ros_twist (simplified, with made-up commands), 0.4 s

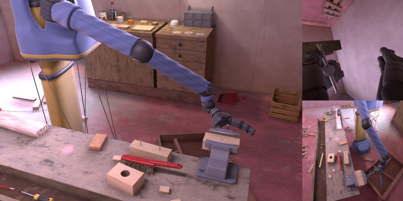R 1106 -433 886, 60 -74 -29, 80 55 25, 152, tips 0 -101 172, 15 90 178, -15 91 178. Camera 962 -1670 1775, -21 85 -49, 97 22 -3

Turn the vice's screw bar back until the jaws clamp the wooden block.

twist: {linear: {x: -0.087, y: 0.050, z: 0.029}, angular: {x: 0.00, y: 0.00, z: 0.00}}
gripper: {position: 0.132}
thumb: {thumb_x: 0.000, thumb_y: 0.015, thumb_z: 0.003}
index: {index_x: 0.000, index_y: 0.000, index_z: 0.000}
middle: {middle_x: 0.000, middle_y: 0.000, middle_z: 0.000}
